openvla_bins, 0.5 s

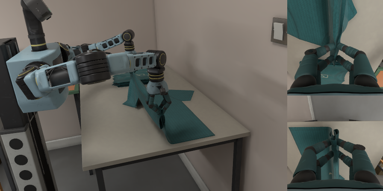R 64 61 1102, 9 92 38, -97 17 -18, 1, tips 19 -10 129, 19 6 128, -19 8 129, -19 -9 129. L -72 -151 1644, 8 92 38, -97 16 -18, 1, tips 19 10 128, 19 -7 128, -19 -9 129, -19 9 129. Base. Camera 643, -9 -92 -38

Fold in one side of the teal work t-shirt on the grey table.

128 127 128 128 128 128 0 128 128 128 128 128 128 128 128 128 128 128 128 128 127 128 128 128 128 0 128 128 128 128 128 128 128 128 128 128 128 128 128 128 128
